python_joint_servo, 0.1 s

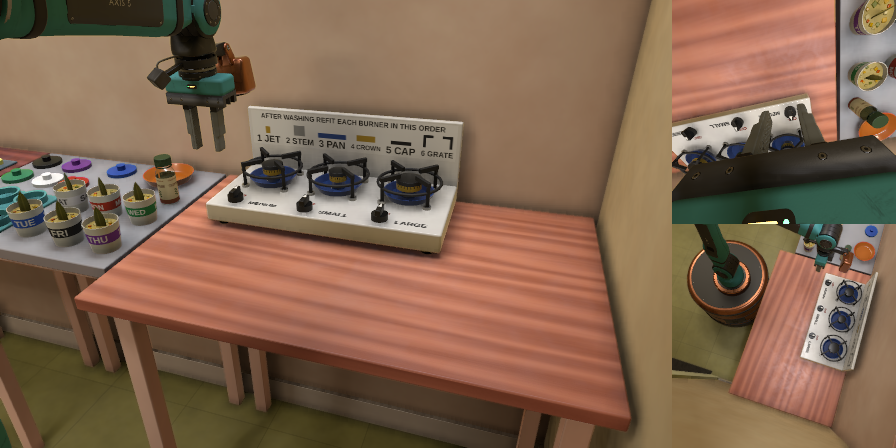R joints -19 -3 102 0 81 -1, 594 188 200, 0 0 -100, -35 94 0, 36. Camera 45 -569 522, 67 56 -48, 63 -77 -2
arm.servo_j([-0.340, -0.052, 1.785, -0.001, 1.407, -0.021])
arm.gripper.move(0.036)

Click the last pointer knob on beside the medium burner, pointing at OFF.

finish()
